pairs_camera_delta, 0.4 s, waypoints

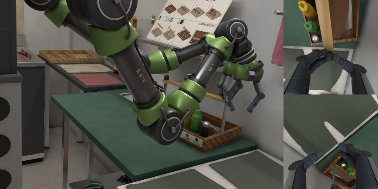R 314 37 988, -9 95 29, -99 -12 7, 39, tips 0 -29 146, 12 28 147, -12 28 146. L 340 6 1215, -10 95 29, 86 -6 50, 10, tips 0 13 143, 12 -15 146, -12 -14 146. Base. Camera 532, 10 -95 -28

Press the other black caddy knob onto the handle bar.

R: position x=+0 y=+1 z=+0 rotation rx=-0.1 ry=-0.3 rz=+0.1 grip=-1 thumb thumb_x=+0 thumb_y=+1 thumb_z=+0 index index_x=+0 index_y=+0 index_z=+0 middle middle_x=+0 middle_y=-1 middle_z=+0 | L: position x=+1 y=-2 z=-1 rotation rx=+0.0 ry=+0.0 rz=-0.1 grip=-10 thumb thumb_x=+0 thumb_y=-20 thumb_z=-10 index index_x=+0 index_y=+19 index_z=-7 middle middle_x=+0 middle_y=+17 middle_z=-6 | base forward=+0 left=+0 turn_left=+0.0
